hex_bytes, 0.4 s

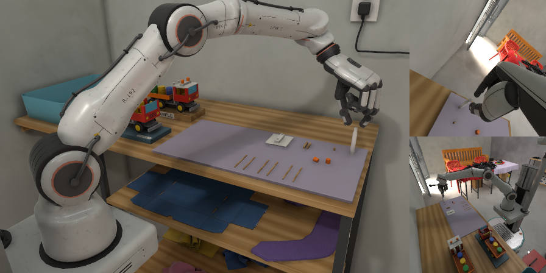R 419 345 874, 5 100 -2, 82 -5 -57, 6, tips 21 47 176, 22 87 178, 9 61 106, -14 57 93, -31 56 85. Base. Camera 465, -1 40 92, 100 3 0

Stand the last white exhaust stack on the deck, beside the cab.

82E80583E80F7E57FDF4E800800800800800800800800800800800800800800800800800800
